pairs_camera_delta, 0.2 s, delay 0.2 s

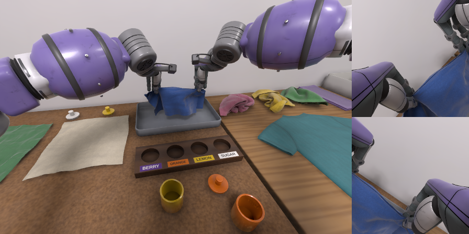R 87 -116 548, -4 68 73, -19 -72 67, 0, tips 16 35 124, 22 48 125, 7 46 123, -12 47 121. L -74 -103 536, -5 63 78, -9 77 -63, 0, tips 17 -41 125, 22 -51 126, 4 -48 125, -13 -47 122. Base. Head -12 35. Camera 366, 0 -81 -58

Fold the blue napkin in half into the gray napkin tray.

R: position x=-1 y=-17 z=-5 rotation rx=+1.5 ry=+0.0 rz=+0.0 thumb thumb_x=+5 thumb_y=+37 thumb_z=-18 index index_x=-4 index_y=-24 index_z=-12 middle middle_x=-2 middle_y=-8 middle_z=-4 | L: position x=-6 y=-13 z=-13 rotation rx=-0.6 ry=-5.5 rz=-6.7 thumb thumb_x=+4 thumb_y=-39 thumb_z=-23 index index_x=-4 index_y=+26 index_z=-13 middle middle_x=+1 middle_y=+12 middle_z=-7 ring ring_x=+0 ring_y=-1 ring_z=+0
